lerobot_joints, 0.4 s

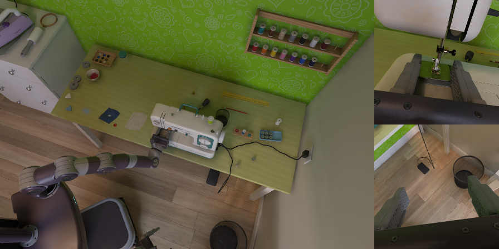R joints 24 4 38 119 131 29 22, 460 -273 202, 70 10 -71, 14 -99 0, 94. L joints -9 80 26 35 62 -67 146, 710 272 104, 70 71 -3, 71 -70 0, 48. Torso joints 675. Base. Camera 574 -309 1464, 17 36 -92, 90 -43 -1
{"right_j1.pos": 23.6, "right_j2.pos": 3.5, "right_j3.pos": 37.6, "right_j4.pos": 118.8, "right_j5.pos": 130.6, "right_j6.pos": 29.4, "right_j7.pos": 21.9, "right_grip.pos": 100, "left_j1.pos": -8.7, "left_j2.pos": 80.1, "left_j3.pos": 25.5, "left_j4.pos": 35.1, "left_j5.pos": 61.7, "left_j6.pos": -66.8, "left_j7.pos": 146.2, "left_grip.pos": 51, "t1.pos": 675.0, "forward.pos": 0.0, "left.pos": 0.0, "turn_left.pos": 0.0}

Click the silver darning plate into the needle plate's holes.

{"right_j1.pos": 23.5, "right_j2.pos": 3.5, "right_j3.pos": 37.6, "right_j4.pos": 118.8, "right_j5.pos": 130.6, "right_j6.pos": 29.4, "right_j7.pos": 22.0, "right_grip.pos": 100, "left_j1.pos": -9.1, "left_j2.pos": 79.6, "left_j3.pos": 26.0, "left_j4.pos": 35.6, "left_j5.pos": 62.2, "left_j6.pos": -67.2, "left_j7.pos": 146.5, "left_grip.pos": 43, "t1.pos": 674.8, "forward.pos": 0.0, "left.pos": 0.0, "turn_left.pos": 0.0}
